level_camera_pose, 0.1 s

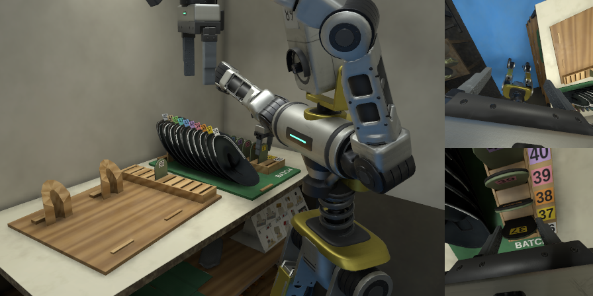R 179 529 1578, -10 99 8, 63 0 78, 69. L -44 96 736, 0 100 0, -36 0 93, 110. Base. Camera 628, 0 31 95, 100 -1 0
R545632644490599508563500578069 L489524434500600500464500593110 B500500500

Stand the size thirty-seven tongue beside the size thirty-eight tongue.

R545633645492599507563500578059
